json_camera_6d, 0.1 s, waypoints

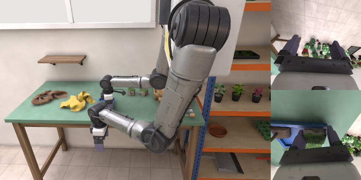R -173 104 1269, 2 89 46, 21 45 -87, 64. L -163 252 948, 2 89 46, -7 46 -89, 94. Base. Camera 710, -2 -89 -46
{"right": {"position": [-0.173, 0.104, 1.269], "rotation": [0.978, -0.111, 0.174, 0.206, 0.450, -0.869], "gripper": 0.064}, "left": {"position": [-0.163, 0.252, 0.948], "rotation": [0.998, 0.013, -0.067, -0.065, 0.459, -0.886], "gripper": 0.094}, "base": [0.000, 0.000, 0.000]}

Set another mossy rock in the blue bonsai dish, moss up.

{"right": {"position": [-0.173, 0.104, 1.269], "rotation": [0.979, -0.109, 0.170, 0.201, 0.447, -0.872], "gripper": 0.062}, "left": {"position": [-0.163, 0.252, 0.948], "rotation": [0.998, 0.013, -0.067, -0.065, 0.459, -0.886], "gripper": 0.094}, "base": [0.000, 0.000, 0.000]}
